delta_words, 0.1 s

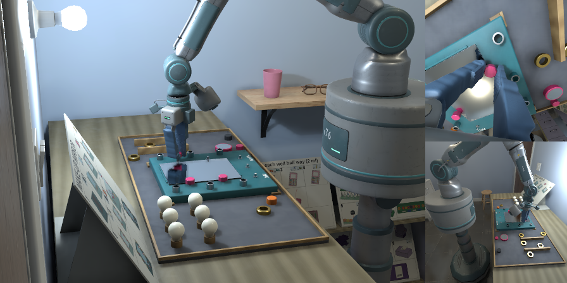R -87 602 1594, 2 100 4, 47 -5 88, 22. Base. Camera 663, 0 34 94, 100 -1 0

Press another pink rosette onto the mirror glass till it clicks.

R down 5 close 8 B500500500
